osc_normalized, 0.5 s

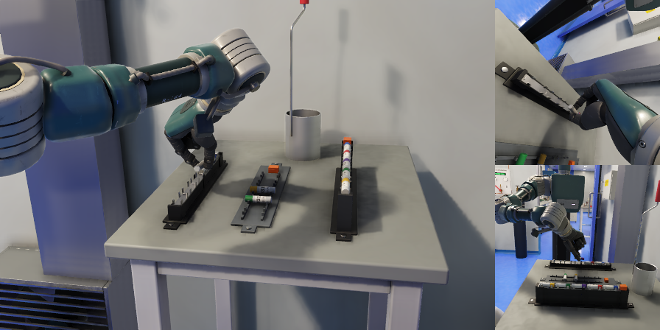R 509 31 936, 15 44 -88, -95 32 0, 0, tips 15 35 125, 16 56 126, 6 44 67, -10 42 59, -22 41 53. Base. Camera 626 -780 1214, -4 94 -33, 100 4 -3

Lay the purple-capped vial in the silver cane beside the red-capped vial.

[-0.043, -0.005, -0.014, 0.000, 0.013, 0.224, 1.00, 0.000, 0.000, 0.000, 0.000, 0.000, 0.000, 0.000, 0.000, 0.000, 0.000, 0.000, 0.000, 0.000, 0.000, 0.000, 0.000, 0.000, 0.000]
